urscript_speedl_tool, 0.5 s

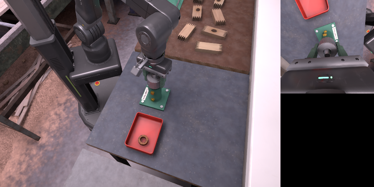R 7 546 395, 0 100 0, -84 0 55, 58. Camera 674, -7 85 53, 100 9 0

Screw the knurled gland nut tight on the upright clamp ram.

speedl(in_tool([0.000, -0.001, 0.001, -0.01, 0.00, 2.00]), a=5)
rq_move(148)
